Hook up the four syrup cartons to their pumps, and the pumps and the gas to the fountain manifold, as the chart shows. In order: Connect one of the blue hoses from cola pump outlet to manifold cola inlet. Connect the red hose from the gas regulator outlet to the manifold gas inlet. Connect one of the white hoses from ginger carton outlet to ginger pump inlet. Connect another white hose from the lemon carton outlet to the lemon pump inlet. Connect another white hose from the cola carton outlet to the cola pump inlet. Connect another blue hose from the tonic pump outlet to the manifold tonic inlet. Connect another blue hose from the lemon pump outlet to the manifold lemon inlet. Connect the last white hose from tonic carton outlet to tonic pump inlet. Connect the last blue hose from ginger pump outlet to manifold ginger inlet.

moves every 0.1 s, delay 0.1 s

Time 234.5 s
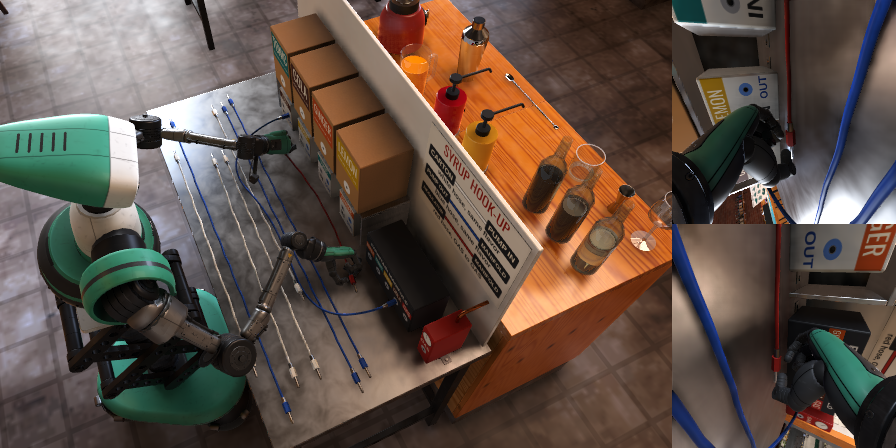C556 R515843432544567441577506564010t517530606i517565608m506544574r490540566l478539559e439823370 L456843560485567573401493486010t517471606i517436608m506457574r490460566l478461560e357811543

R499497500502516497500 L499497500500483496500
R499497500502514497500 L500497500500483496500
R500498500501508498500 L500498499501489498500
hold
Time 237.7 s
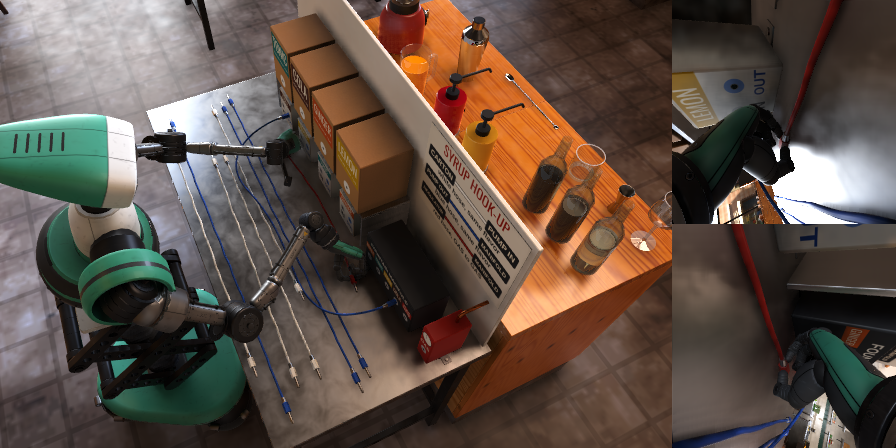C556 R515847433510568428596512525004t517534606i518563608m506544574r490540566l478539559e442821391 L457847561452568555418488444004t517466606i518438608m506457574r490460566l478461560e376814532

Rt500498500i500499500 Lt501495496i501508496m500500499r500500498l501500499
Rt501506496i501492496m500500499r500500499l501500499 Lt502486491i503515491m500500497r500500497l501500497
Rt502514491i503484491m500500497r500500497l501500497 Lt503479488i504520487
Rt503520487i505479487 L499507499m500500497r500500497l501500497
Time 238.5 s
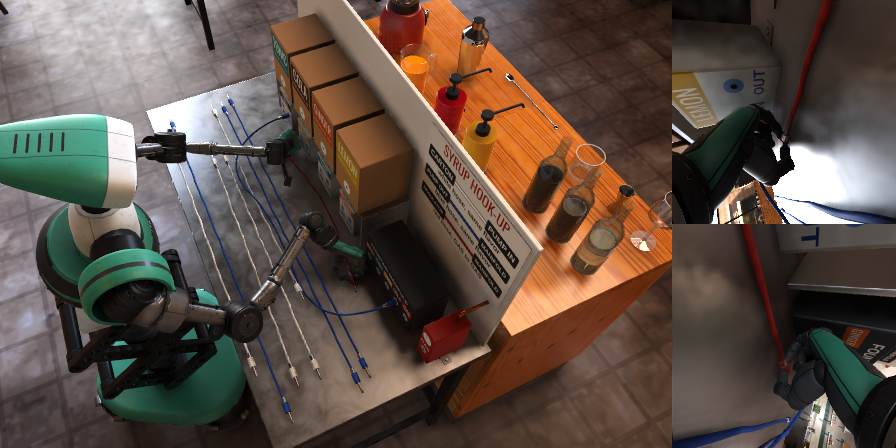C556 R515847433510568427596513525002t518536605i518561606m507544570r490540562l479539556e442821391 L457847560452568555418488444002t518465606i519440607m507457569r490460561l479461555e376814532

Ri504480488m500500497r500500497l500500498
Lt502480487m500500497r500499498l500499498
Rm500500497r500501497l500501498
hold
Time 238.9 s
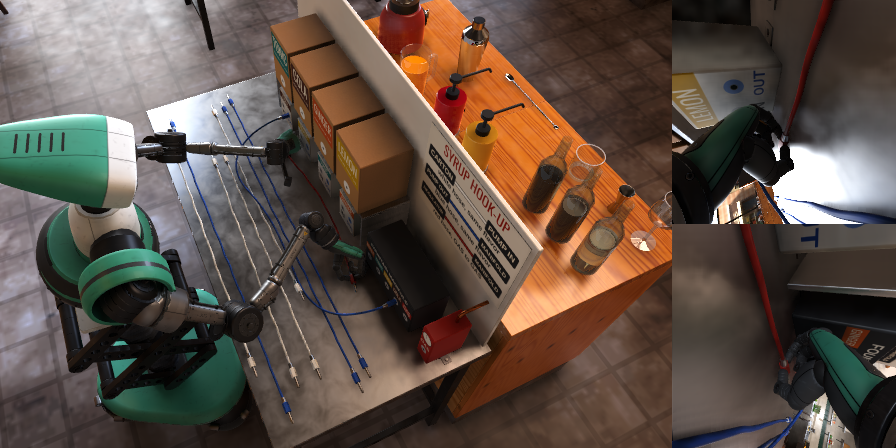C556 R515847433510568427596513525001t518536606i518561607m507544567r491540559l479539554e442821391 L457847560452568555418488444001t518465606i518440607m507457566r490460558l479461553e376814532

Lm500499498r499499499l500499499
Rm500501498r499501499l500501499
L499506499
R499497500 L499499499m500499500r500499499l500499499
R498487501r500501499l500501499 L499488498
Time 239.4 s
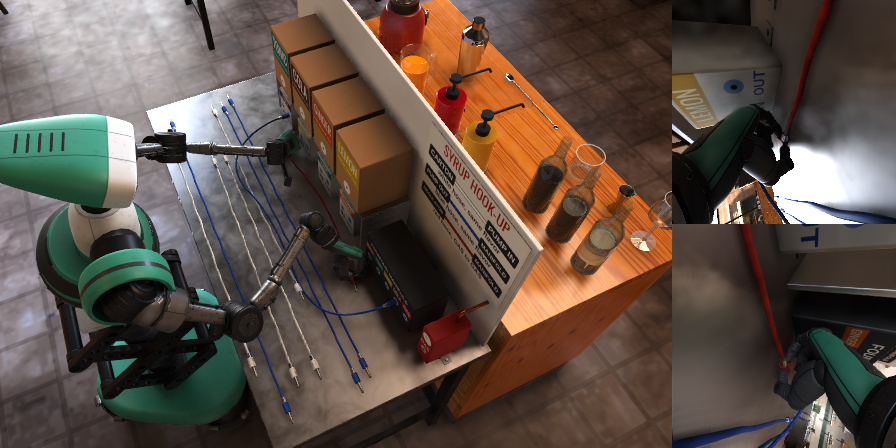C556 R515847433510568427596513525002t518536606i518561607m507545563r490541557l478541552e442821391 L457847560452568555418487444001t518464606i518440607m507456563r490459557l478459552e376814532

R497476503499498500500t502519487i504482488 L499476495501502500500
R492469503499495498500t501515490i502485491m500501499r500501499l500501499 L497469491502505499500t502483489i503516490m500500499r500499499e497491509
R485465503498491497500t500510493i502489494m500501498r500501499l500501499 L493465487503509499500t501488492i502512493m500499498l500499499
R481461504498487496500t500509494i501490495l500500499 L490460484505513499500t501491494i502509495r500499499
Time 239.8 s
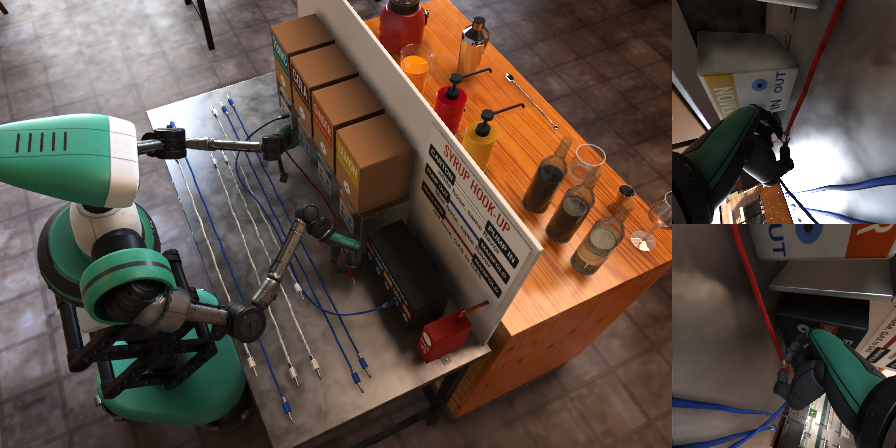C556 R513837434515567427595512530002t518536606i521560608m507545562r490542556l478542551e444820390 L456836558455567559415489448002t518464606i519441608m507455563r490458556l478458551e375813534

R480459504497485495500t501511493i499488493m500499500 L489458482506515499500r500499499
R480457502497485495500t501514492i501486492l500499500 L488457483506515499500t501488493i502511494m500500501l500501500
R481456501497484495500t502516490i503485491e508492484 L488455485506515499500t502486491i502513492m500501501r500499500
R483455500497484494500t502518488i502483489m500500501e509489485 L489454488506516498500t502484490i502515491
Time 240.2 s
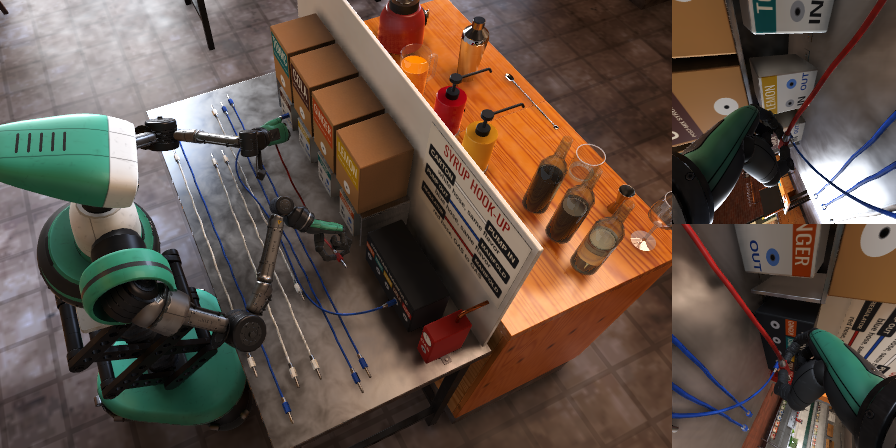C556 R506820436534563430587507548002t518535606i519560607m507545562r490543555l478542550e445819383 L452820551469563571406494465002t518465606i519441607m507454561r490457555l478457550e369809540

R485454499497484494500t503520487i504481488l501500501 L490453489506516498500t503482488i504517489
R486453499498484495500 L489452490506516498500t503480486i504519488
R486454498497484495500t503522486i504480487 L489454491506516499500
R487456498497485495500t503521487i504481488 L490457492505514499500t502478485i504520487e489482512
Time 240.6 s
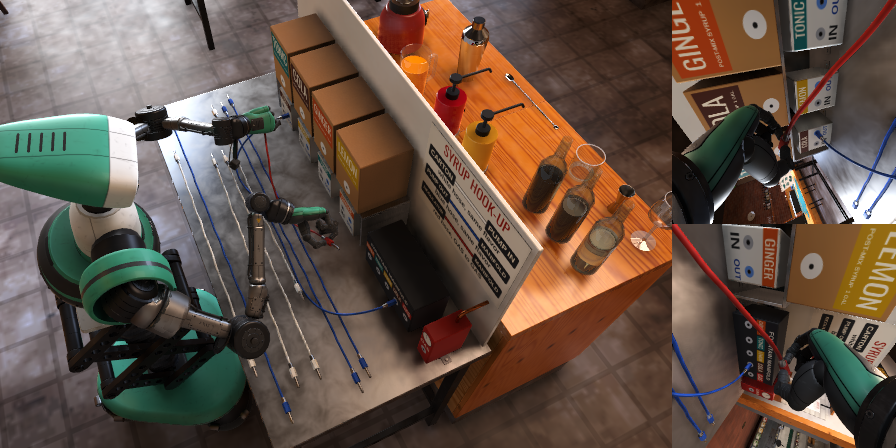C556 R499798436558555440571501570002t518535606i518560608m507545563r490543555l478542551e448814377 L448797546493555583400499492002t518465606i518441607m507455562r490457555l477458550e363803546

R492471498498491497500t502517490i503484491m500500499 L494473495503509499500t502479486i504519488
R498489499500497499500 L498490499
Rt501515491i502486492
Rt501510494i500490494r500501500l500500499 L501501500500500500500t501483489i503516491
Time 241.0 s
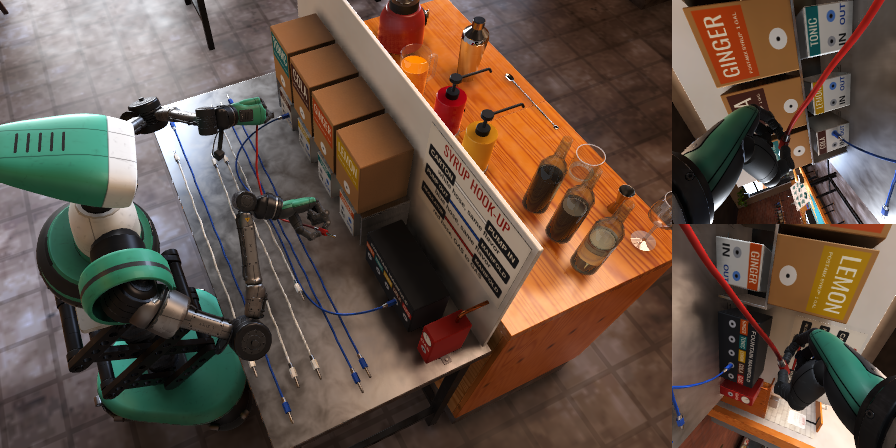C556 R496787435567551446562500578002t518536606i520560608m507545562r490543555l478542551e451810375 L446787544503552586400500503002t518465606i519441608m507455562r490456555l477458550e360798549

Lt501487492i502512494m500499499r499499499l501499499
L499500500t500489494i501510496r499500500l501499500
Ri502490495m500500501l500500501 Li502510495l501500500
Lm500500501
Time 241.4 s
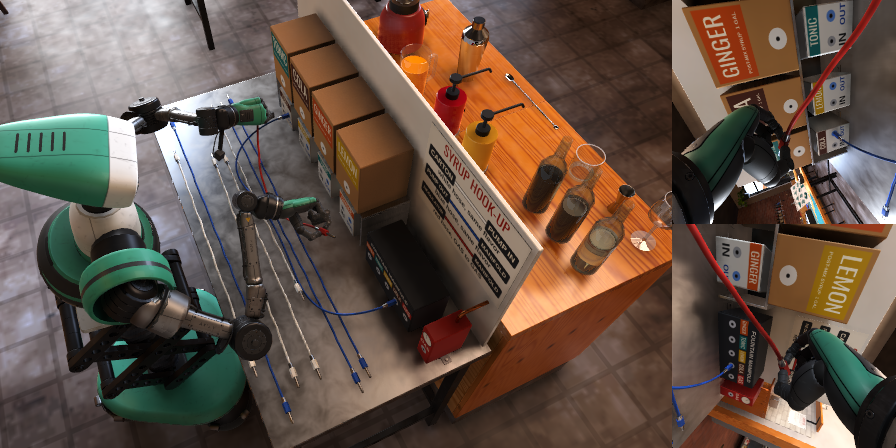C556 R497787435567551446563500578002t518535606i518560608m507545562r490544555l478542550e451811375 L446787544503551586400500503003t518465606i518441608m507454561r489456555l478457550e360798549

hold
hold
B500497500
B500490500
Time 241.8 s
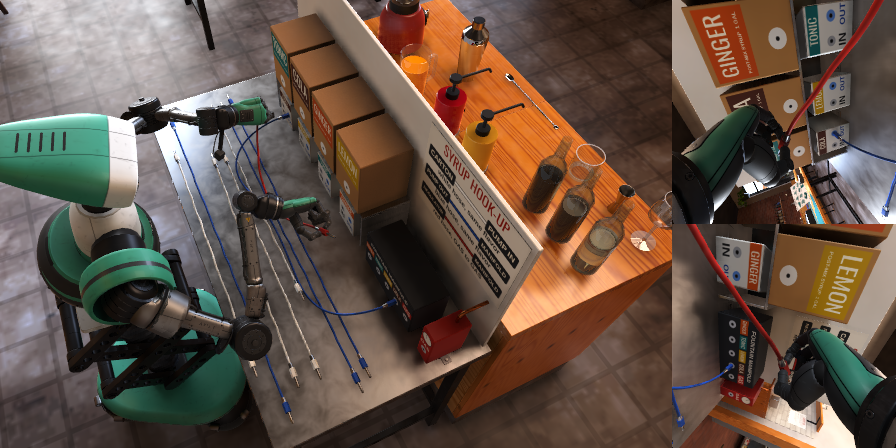C556 R497787435567551446563500578002t518535606i518560608m507545563r490544556l478542551e451811375 L446787545503552586400500503003t517465606i518441608m507454562r489457555l478458550e360798549

B500481500
B500472500
B500464500
B499457500
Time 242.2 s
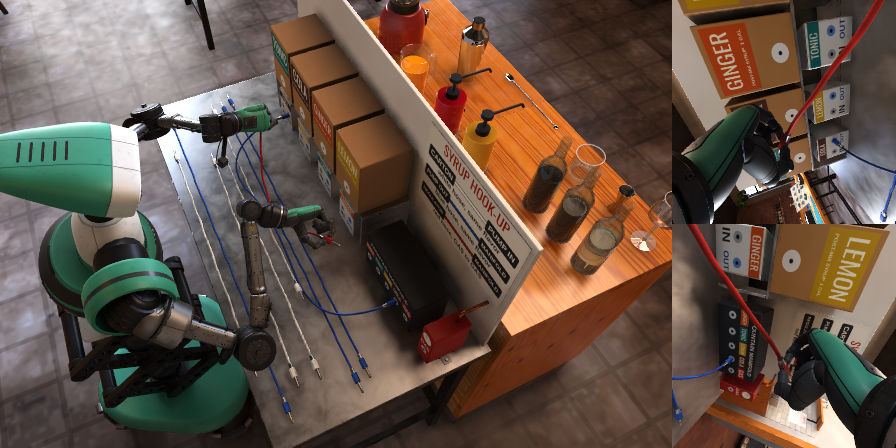C556 R500787427567551446563500578002t518535606i518560608m507545563r490544556l478542551e454811369 L450788536503552586400500503003t517465606i518441608m507454562r489457555l478458550e363798542

B499451500
B500446500
B500441500
B499438500
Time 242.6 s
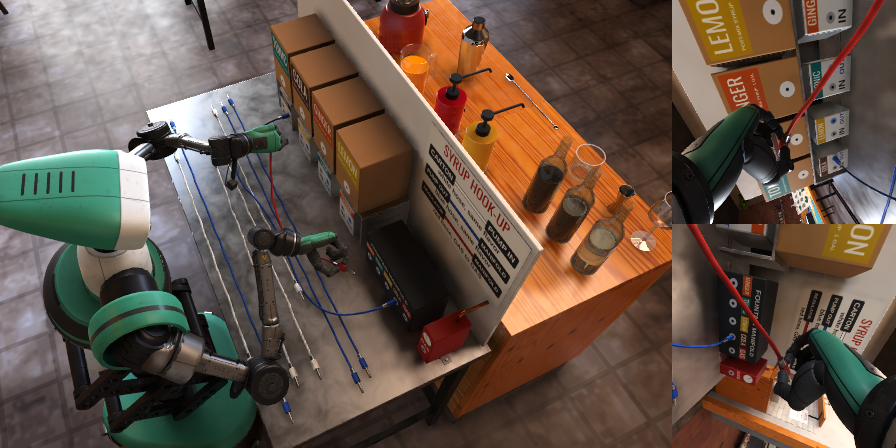C556 R510787407567551446563500578002t518535606i518560608m507545563r490544556l478542551e462811349 L459787516503552586400500503003t517465606i518441608m507454562r489457555l478458550e372798523

B499437500
B500438500
B500439500
B500441500
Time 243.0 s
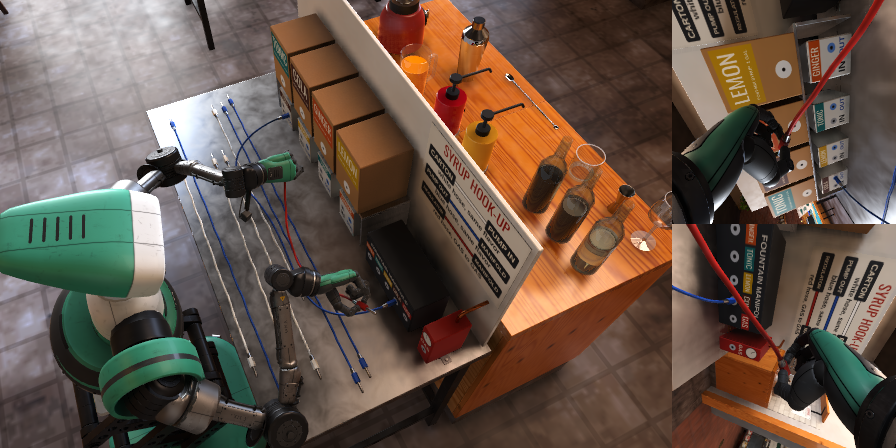C556 R521787381567552446563500578002t518535606i518560608m507545563r490544556l478542551e474811325 L470787490503551586400500503003t517465606i518441608m507454562r489457555l478458550e383798499

B499445500
B499451500
R498499501 B500457500
B500464500
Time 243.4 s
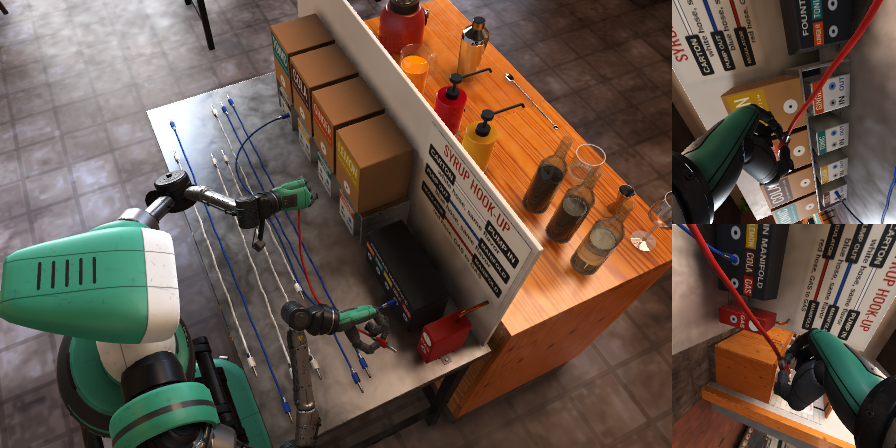C556 R531788360567552446563500578002t518535606i518560608m507545563r490544556l478542551e484811303 L480787469503551586400500503003t517465606i518441608m507454562r489457555l478458550e393798477

B500473500
B500482500
B500490500
hold
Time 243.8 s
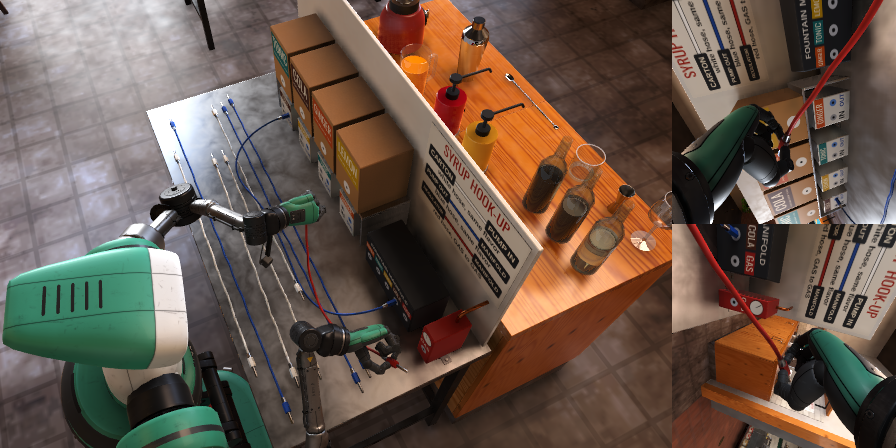C556 R535788350567552446563500578002t518535606i518560608m507545563r490544556l478542551e489811291 L485787460503551586400500503003t517465606i518441608m507454562r489457555l478458550e398798466

hold
hold
hold
hold
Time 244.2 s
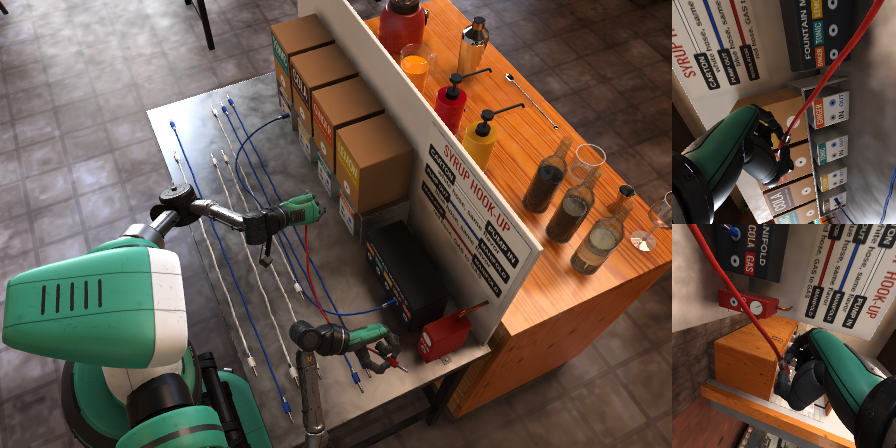C556 R535788351567551446563500578002t518535606i518560608m507545563r490544556l478542551e489811291 L484788460503552586400500503003t517465606i518441608m507454562r489457555l478458550e399798465

hold
hold
R498499501500499500500 L500501499500501500500
R491499504500492501500 L505505489499506500500
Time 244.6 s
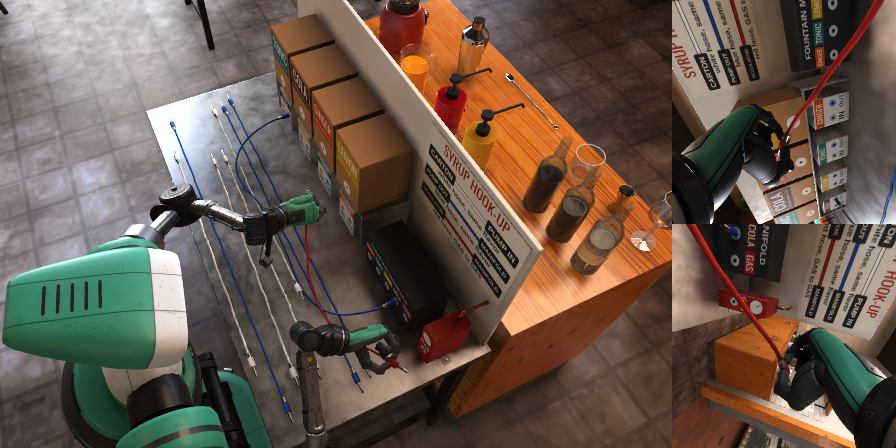C556 R535788351567551446562500578002t518535606i518560608m507545563r490544556l478542551e489811291 L484788460503552586400500503003t517465606i518441608m507454562r489457555l478458550e399798465

R484500507501485502500 L509510479498512501500
R484502508501483503500 L511512475498515501500
R488505508501482503500t501512494i502489494 L511513475497515501500t502488493i502511494m500501500l500500501
R495509507501482503500t502514492i503487492 L511513476497515501500
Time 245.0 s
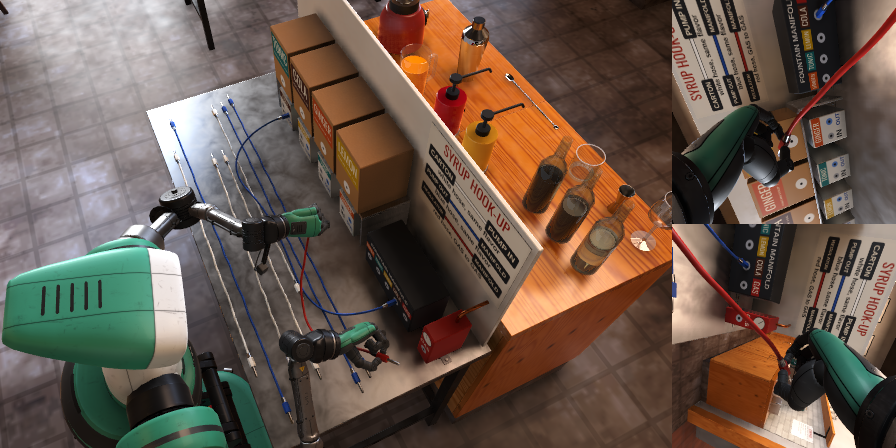C556 R529788355575554462545501590002t518535606i518560608m507545563r490544556l478542551e487813288 L489792451517554583402499521003t517465606i518441608m507454562r489457555l478458550e398800464

R501514506501482503500t502516491i503485491 L512513476497515501500
R504517505502482503500t502518489i503483489 L512513476497515501500t502489494i502510495
R506518505502482503500t502520487i501481487 L512513476498516501500t502488493i502511494
R507518506501481503500t503522486i503480486 L511513476498516501500i501510494
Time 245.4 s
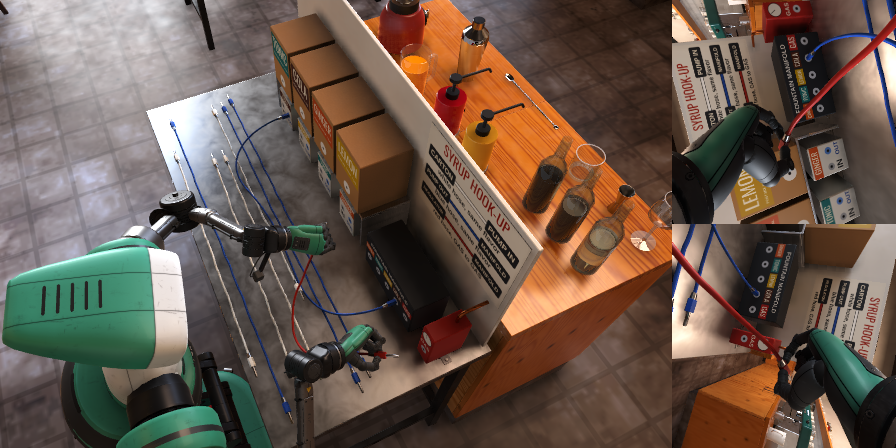C556 R530795358580558484518501598002t518535606i520560608m507545563r490544556l478542551e482816278 L495798440534557575409498542002t518465606i520441608m507455562r489457555l478458551e397802463

R507519506501481503500 L511513477497515501500t502487492i501512493
R507519505501482503500t504522485 L512513477497515501500t502484491i502514492
R507519505501482503500 L512513477497515501500t502482489i503516490
R508519505502482503500 L512513477497515501500t503480487i504518488
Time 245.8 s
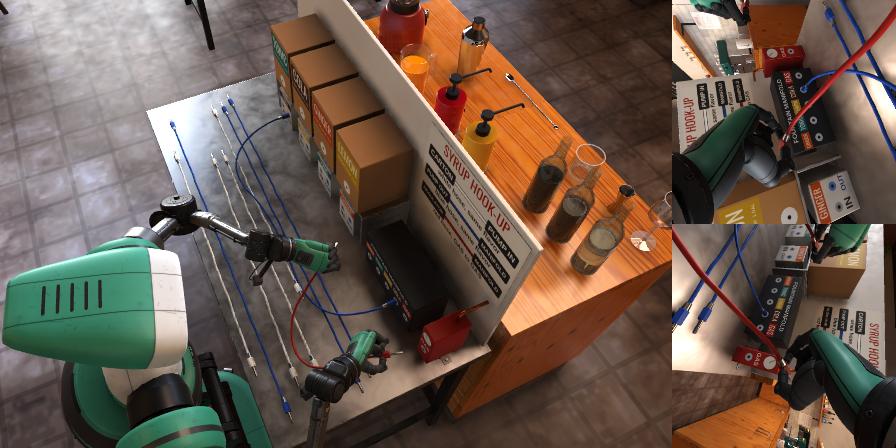C556 R533803362579561507491500600002t518535607i518560608m507545563r490544556l478542551e477816268 L501804430549560563422498562002t518465606i518441608m507455562r489457555l478458551e397805462

R508519505502482503500 L512513477497515501500t503478485i505519487
R508519506501481503500 L512513477497515501500t503477484i505520486
R508517505501483503500 L511511479497514501500
R505510503501490502500 L507507487498509501500
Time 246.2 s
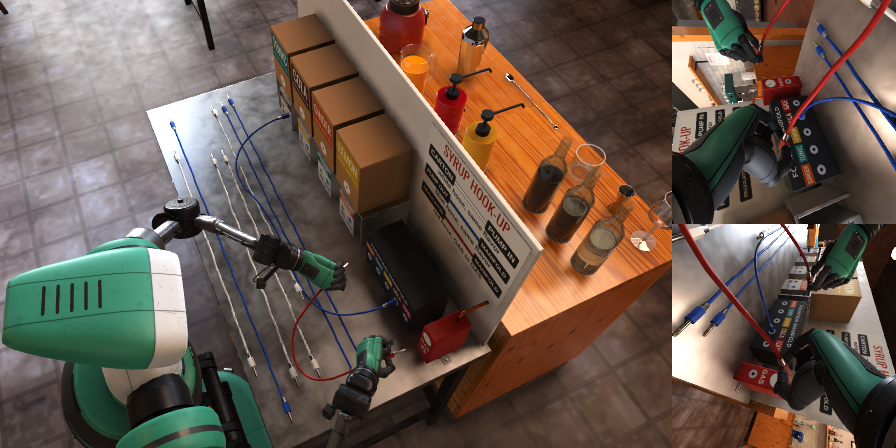C556 R536811365571564529464498593002t518535607i518560608m507545563r490544556l478542551e475814263 L507810419560563549437500578002t519465607i518441608m507455562r489457556l478458551e399806460

hold
R499499501500499500500t502519488i504483489m500500499l501500500 Lt502479486i504519488
Rt501514491i503487492m500501498r499500499l500501499 L499499500t501483489i503515491m500499499l500500499
R499500500t501510494i502490495m500501499 Lt500487493i502511494r500499499
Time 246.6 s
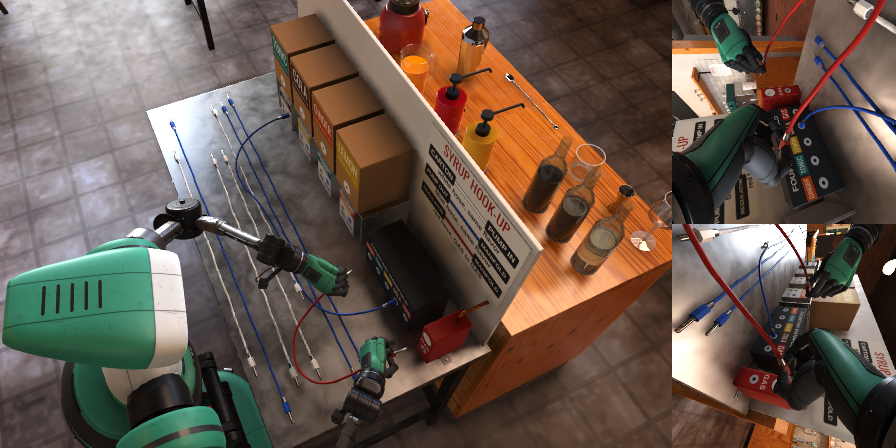C556 R537813366569564534459497591002t518535607i518560608m507545562r490544556l478542551e476814263 L508811417562564545442500581002t519465607i518441608m507455562r489457555l478458551e400807460

Lt500489494i501510495r500500499
Rm500500501l501499500 Ll501500500
Lm500501501
L499499499
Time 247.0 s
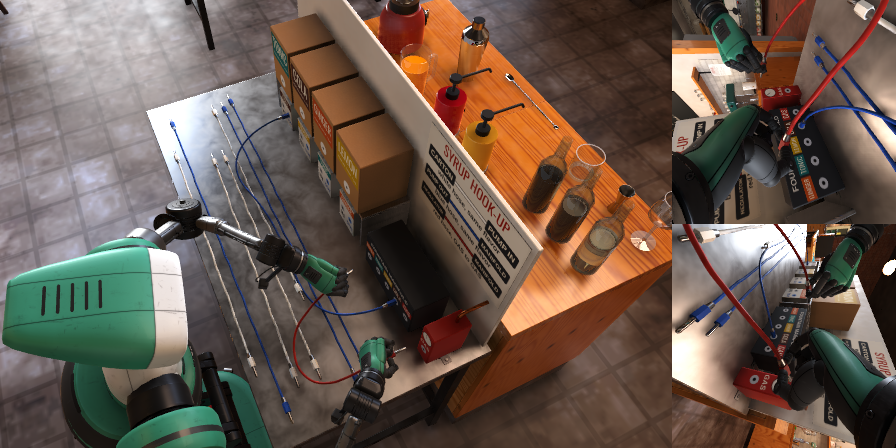C556 R537813366569564534459497591002t518535606i518559608m507546562r489544555l478542550e476814263 L508811416562564545441500581003t518465607i518441608m506454561r489456555l477458550e400807460

hold
hold
hold
hold
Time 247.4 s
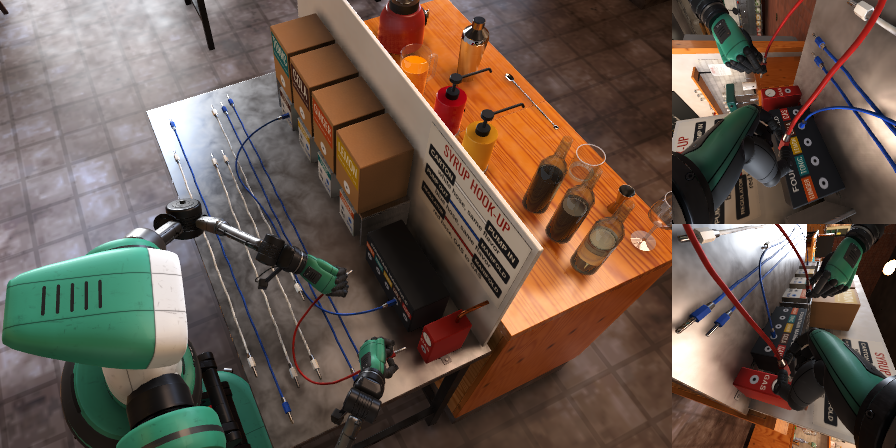C556 R537813366569564534459497591002t518535606i518559608m507546562r489544555l478542550e476814263 L508811416562564545441500581002t518465607i518441608m507455562r489457555l478458550e400807460

hold
hold
R505515503499500503500
R511530507497499506500
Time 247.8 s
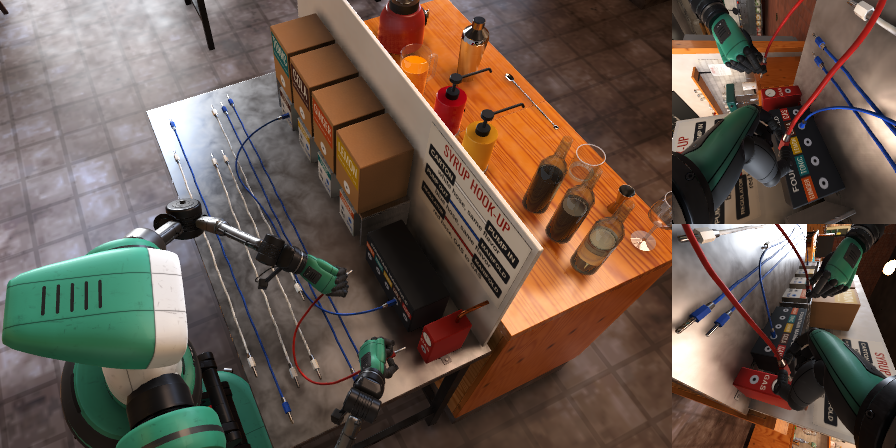C556 R537814366569565533459497591002t518535606i518559608m507546562r489544555l478542550e476814263 L508811416562564545441500581002t518465607i518441608m507455562r489457555l478458550e400807460

R513536509497498508500
R513534509497499508500t501513493i502489494r500500501l500500501
R512529508497499506500t502515491i503487492
R512523507498499504500t502517490i503485491
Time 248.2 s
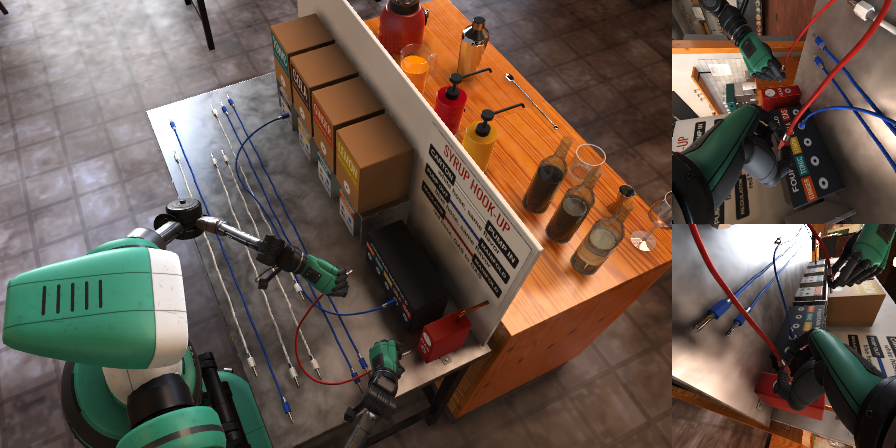C556 R543830370560574531457496590002t518535606i518559608m507546562r489544555l478542551e477816270 L508811416562565545441500581002t518465607i518441608m507455562r489457555l478458550e400807460

R512516506t502519488i502483489
R511509505499500501500t502517490i498485490
R507503503t503516491i501485491
Rt503512493i502489494r500500499l501501499
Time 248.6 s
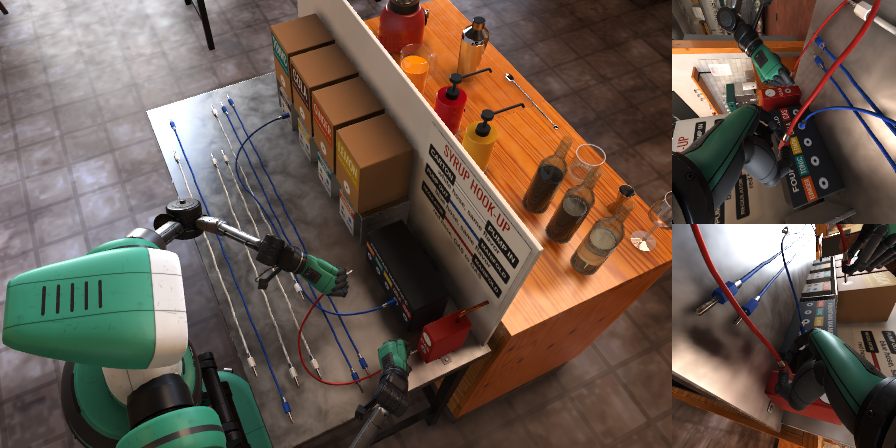C556 R548836372557576530457496590002t517536606i519559608m507546562r489544556l477542551e479817275 L508811416562564545441500581002t518465607i518441608m507455562r489457555l478458550e400807460

Rt502510494i501490495
R499500500t502510494l501500500
hold
hold
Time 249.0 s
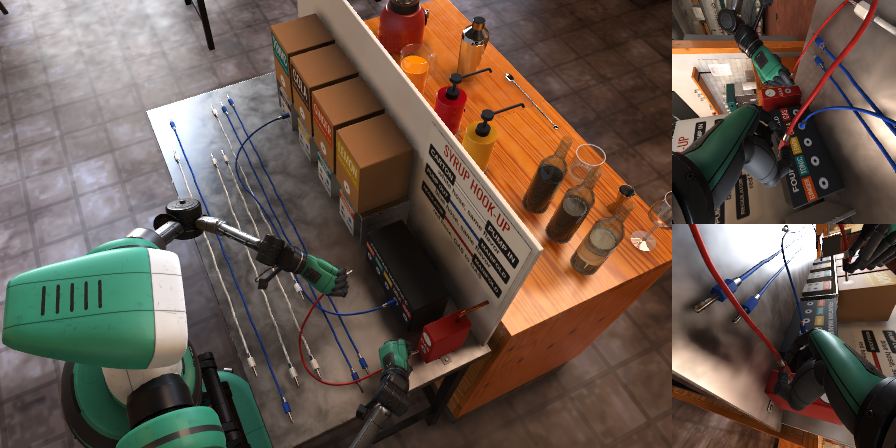C556 R548836372557576530457497590002t518535606i518559608m507546562r490543555l478542550e480817276 L508811416562564545441500581002t518465607i518441608m507455562r489457555l478458550e400807460

hold
R502500501
R505500502
R506500503
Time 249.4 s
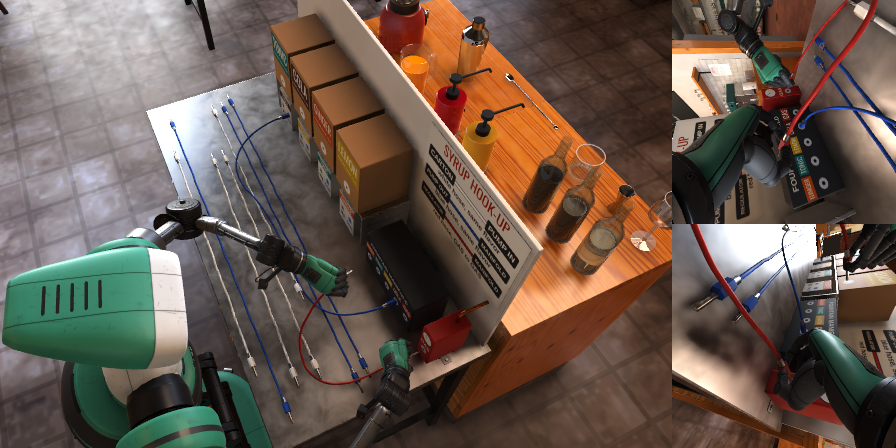C556 R548836373557576530457497590002t518535606i518559608m507546562r490543555l478542551e480817276 L508811416562564545441500581002t518465607i518441608m507455562r489457555l478458550e400807460

R507500503
R508500503
R507499503
R504499502
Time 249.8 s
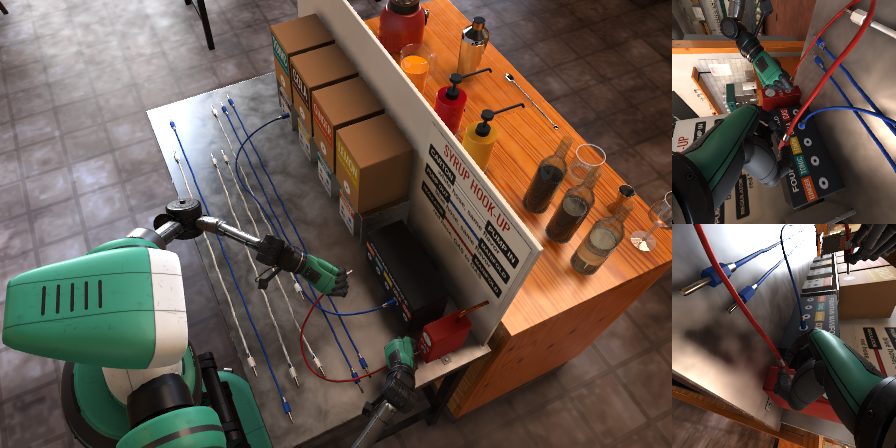C556 R552837374557576530457497590003t518535606i518559608m507546562r490544555l478542551e481817279 L508811416562564545441500581002t518465607i518441608m507455562r489457555l478458550e400807460

hold
hold
hold
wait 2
R500500499
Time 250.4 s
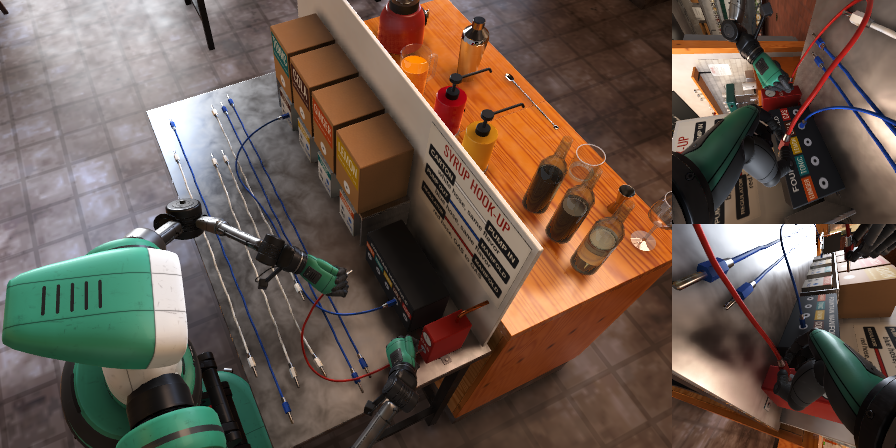C556 R552836375557576530457497590003t518535606i518559608m507546562r490543555l478542551e482816280 L508811416562564545441500581002t518465607i518441608m507455562r489457555l478458550e400807460

hold
R500499499
hold
hold
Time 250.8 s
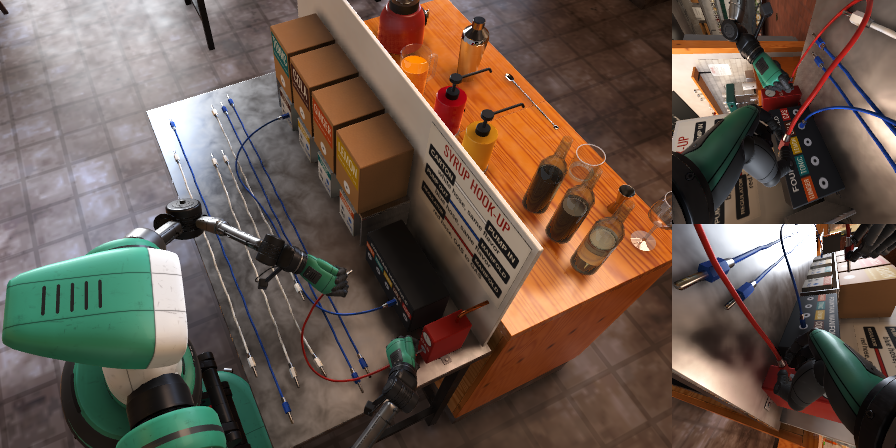C556 R552836374557576530457497590003t518535606i518559608m507546562r490544555l478542551e482816280 L508811416562564545441500581002t518465607i518441608m507455562r489457555l478458550e400807460

hold
R500499500503500495500
R500499500505500491500
R500499499503500493500
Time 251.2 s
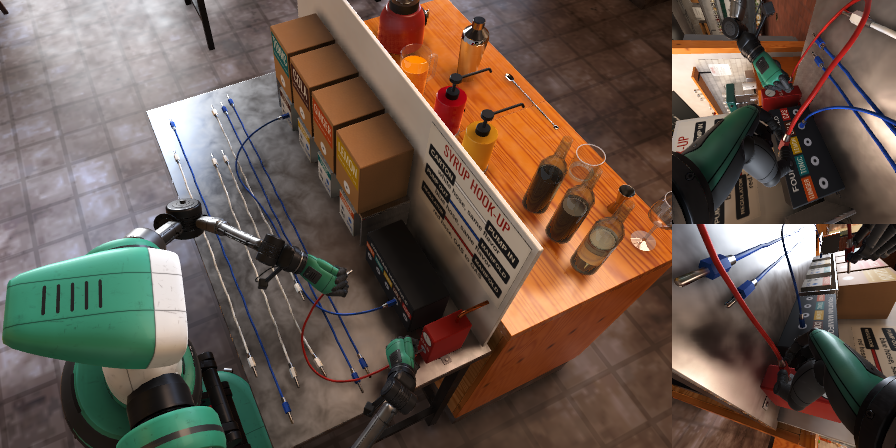C556 R553836375559574532457496590002t518535606i518559608m507546562r490543555l478542551e481817279 L508811416562564545441500581002t518465607i518441608m507455562r489457555l478458550e400807460

R501499500
R503499502500500501500t501512494i502489494
R505499503499500503500t502514492i503487492
R507499503499500503500t502516491i503485491
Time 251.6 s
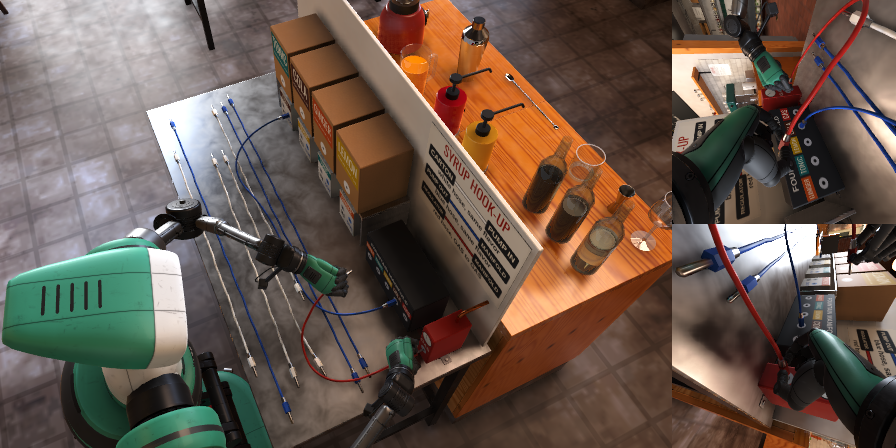C556 R553836375563570533456496590003t518535606i518559608m507546562r490544555l478542551e480818278 L508811416562564545441500581002t518465607i518441608m507455562r489457555l478458550e400807460

R508499503t502518489i503483489
R506500503t501520488i501482488
Rt501522486i502480486
hold
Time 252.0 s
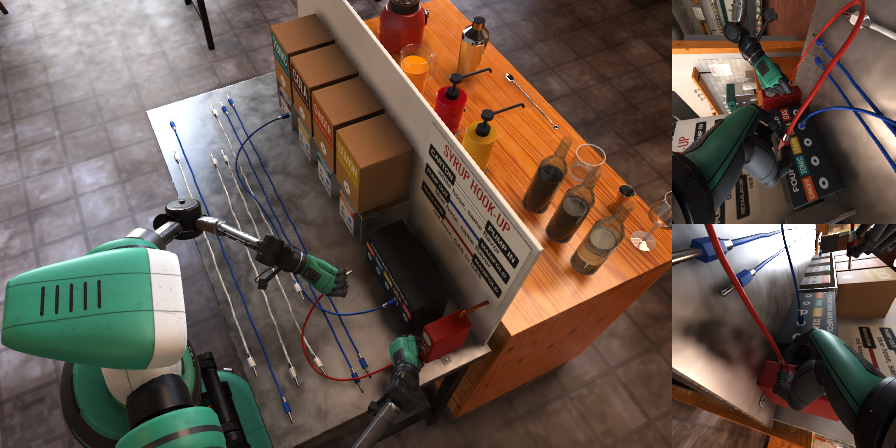C556 R555836376561572533456496590002t519535606i519559608m507546562r490544555l478542551e482817281 L508811416562564545441500581002t518465607i518441608m507455562r489457555l478458550e400807460

hold
R502500500
Rt501518489i502484490
R501500500t500506497i500494497
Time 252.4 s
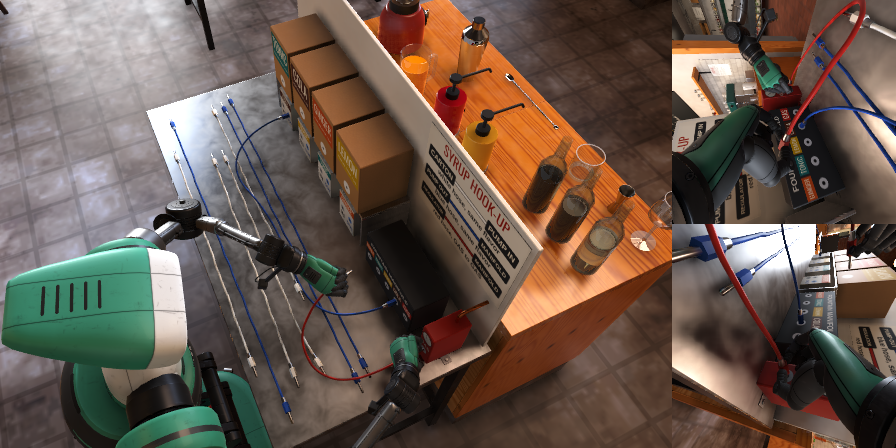C556 R555836376561572533456496590002t519535606i519559608m507546562r490544555l478542551e482817281 L508811416562564545441500581002t518465607i518441608m507455562r489457555l478458550e400807460

Rt500499500i499500500
R500500500t500498500i499501500
R500500499t500497500i500502500
R499500499499500499500t500497501i500503500 Lt500489494i502510494r500500501
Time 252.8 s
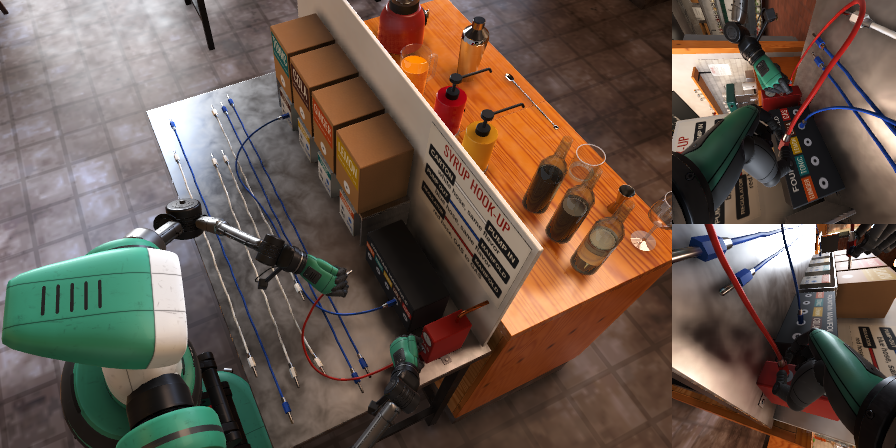C556 R555836376561572533456496590005t519533606i519560608m507546562r490543555l478542551e482817281 L508811416562564545441500581002t518465607i518441608m507455562r489457555l478458550e400807460

R498500499499500496500t500495500i500506500m500499502r500499501l500499501
R496500499498500493500t499494501i499507500m500498506r501497503
R493500498497500490500m500498507r500499505l501498505
R493501497497500488500t498497500m500498508r500497505l501499504
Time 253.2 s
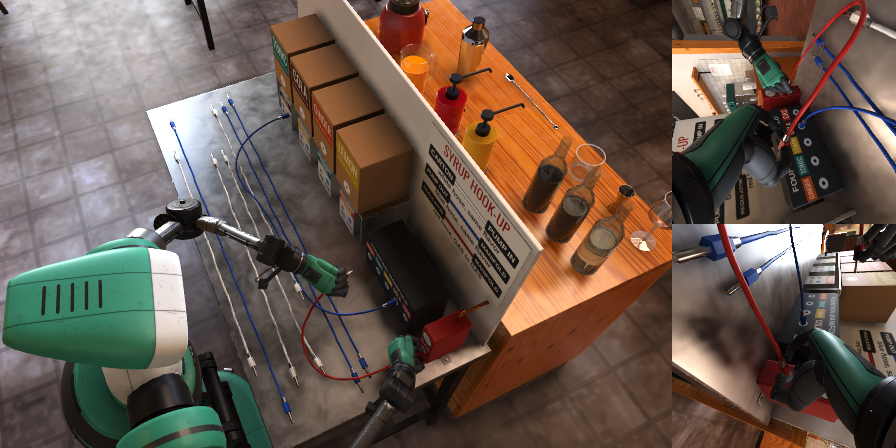C556 R555836375567568531456502590013t519528607i518567608m507544566r490541557l478541552e481817279 L508811416562564545441500581002t517465606i518441608m507455562r490457556l478458550e400807460

R493501498497500487500m500500506r500499506l501499506
R493501498496501487500m500500504r500499505
R493500498497501488500m500501502l500499504
R496499499498500493500r500500502l500500502
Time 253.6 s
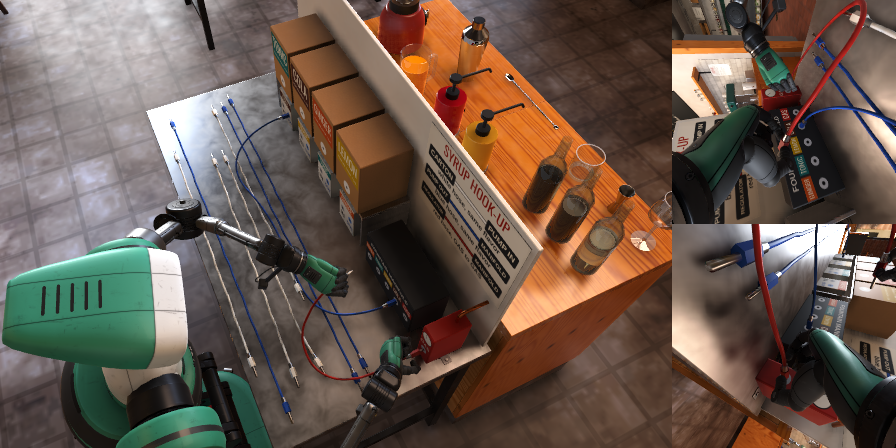C556 R552836374579555527459515590015t517526607i518568608m507543573r490540564l479539558e478819275 L508811416562564545441500581002t517465606i518441608m507455562r490457556l478458550e400807460

R498500499m500500501
Rr500500501
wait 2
R499499500
Rt501503500i500497500
R499500499t500505500i500495500
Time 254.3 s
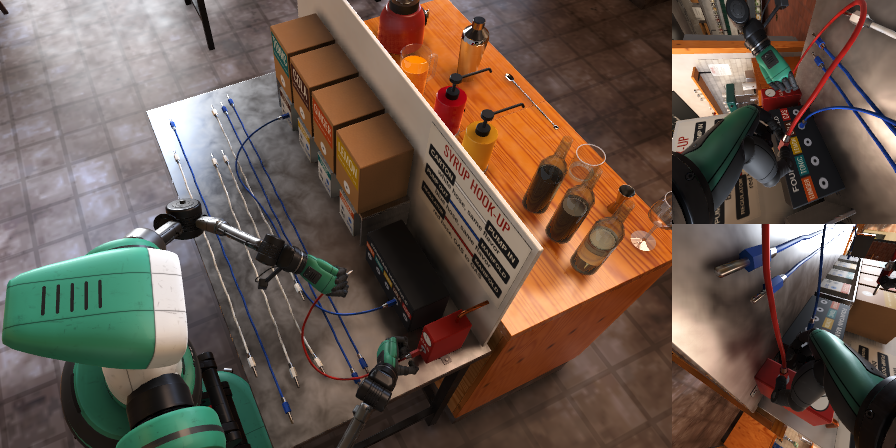C556 R551835374581552527459517590015t517526607i518568608m507543574r490540566l478539559e477819273 L508811416562564545441500581002t517465606i518441608m507455562r490457556l478458550e400807460

Ri500495500
Ri500495500
Rt500502500i500495500
Ri500495500
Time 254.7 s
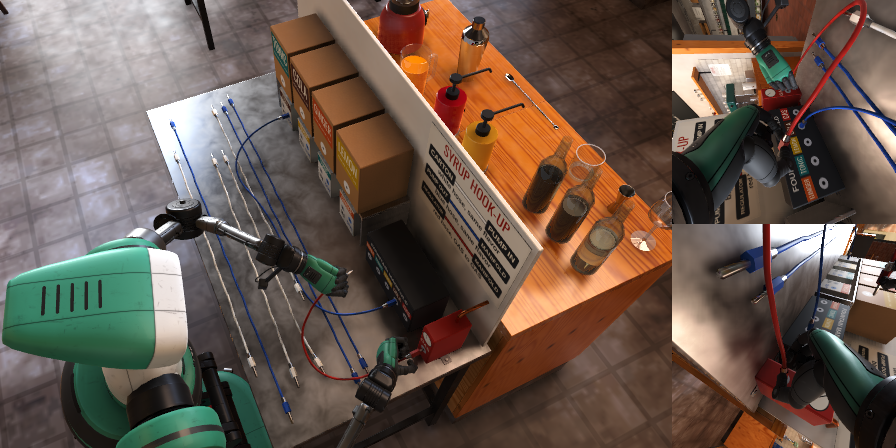C556 R551836373581552527459517590007t517530607i518562608m507543574r490540566l478539559e476819273 L508811416562564545441500581002t517465606i518441608m507455562r490457556l478458550e400807460

Rt501502500i501495500
Rt500503500i500495500
Rt500504500i501495500
Rt500504500i500500499
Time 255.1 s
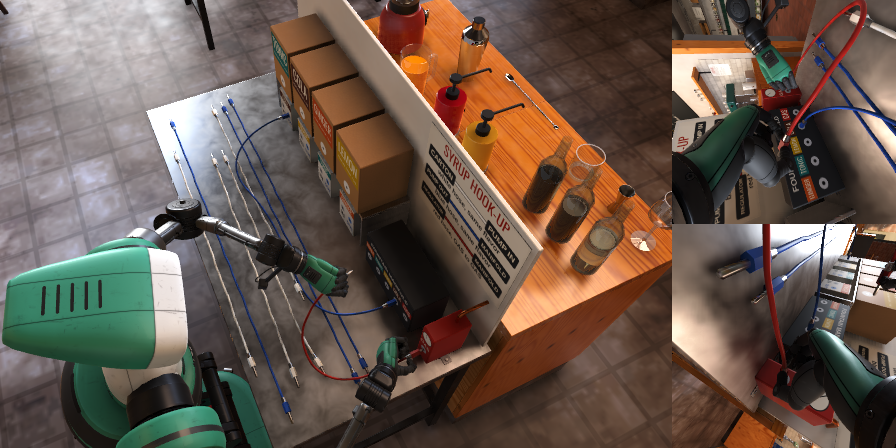C556 R551836374581552527459517590002t518533607i518557608m507543574r490540566l478539559e476819273 L508811416562564545441500581002t517465606i518441608m507455562r490457556l478458550e400807460

Rt500502499i500501499
Rt501507496i502491495m500500499r500500499l501500499
Rt502514491i504483490m500500497r500500497l501500497
Rt503520486i505478485
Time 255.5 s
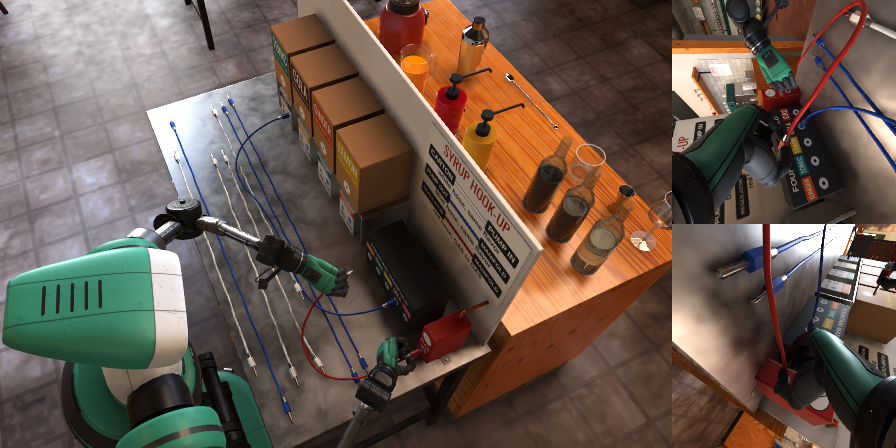C556 R551836374581552527459517590000t518536606i519557608m507543574r490540565l479539559e476819273 L508811416562564545441500581002t517465606i518441608m507455562r490457556l478458550e400807460

Rt503521486i505478484m500500497r500500497
R501499500t503522485i505478484m500500497r500500497l500500498
R502498501m500500497l500500498
R504498502m500500497r500500497l500501498
R506499503i505477483m500500497r500500497l501501498
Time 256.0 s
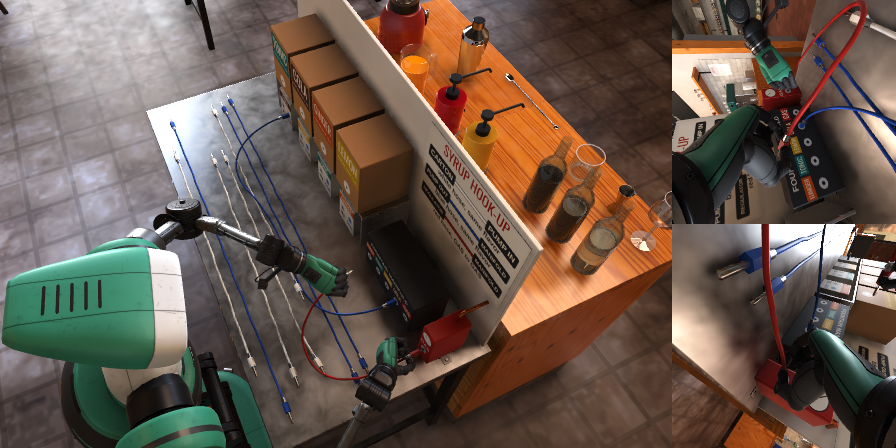C556 R551835374581553527459517590000t518535607i519556608m507543569r490540561l479540555e477819273 L508811416562564545441500581002t517465606i518441608m507455562r490457556l478458550e400807460

R506499502
R506499501m500500497r500501498l500501498
hold
hold
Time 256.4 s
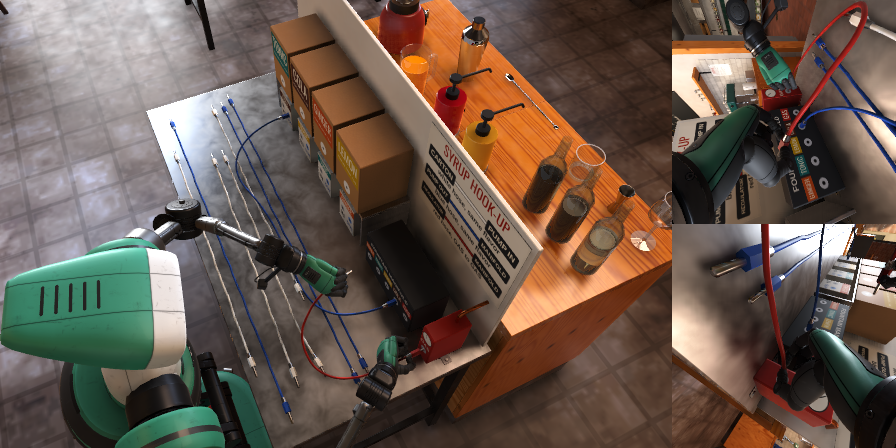C556 R551835374581553527459517590000t519535607i519556608m507544566r490540558l479541553e477819274 L507811416562564545441500581002t517465606i518441608m507455562r490457556l478458550e400807460

R508500502t502523485m500501498r500501498l500501498
R511500504
R514500505
R516500505i505478485m500501499r499502499
